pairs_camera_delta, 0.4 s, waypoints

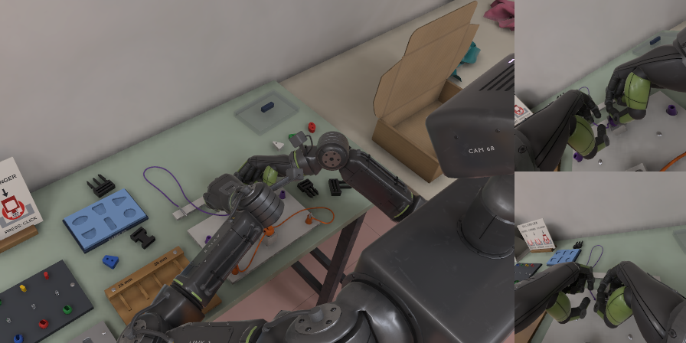R -35 56 1088, -59 80 5, -64 -51 57, 0, tips 17 40 106, 19 52 108, 7 44 67, -10 41 60, -22 41 54. L -55 76 1086, -4 49 87, 63 69 -36, 5, tips 18 -32 106, 18 -61 108, 6 -44 74, -10 -41 66, -21 -39 59. Base. Camera 901, 8 -67 -74

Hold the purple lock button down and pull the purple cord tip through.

R: position x=+13 y=-3 z=+13 rotation rx=+5.4 ry=-2.3 rz=+2.6 thumb thumb_x=+1 thumb_y=+2 thumb_z=-1 index index_x=+0 index_y=-2 index_z=-1 middle middle_x=+0 middle_y=+0 middle_z=+0 ring ring_x=+0 ring_y=+0 ring_z=+0 little little_x=+1 little_y=+0 little_z=+1 | L: position x=+0 y=-10 z=-13 rotation rx=+8.0 ry=+18.7 rz=-16.2 grip=-1 thumb thumb_x=+0 thumb_y=+0 thumb_z=+0 index index_x=+0 index_y=+0 index_z=+0 middle middle_x=+0 middle_y=+0 middle_z=+0 ring ring_x=+0 ring_y=+0 ring_z=+0 little little_x=+1 little_y=+0 little_z=-1 | base forward=+0 left=+0 turn_left=+0.0
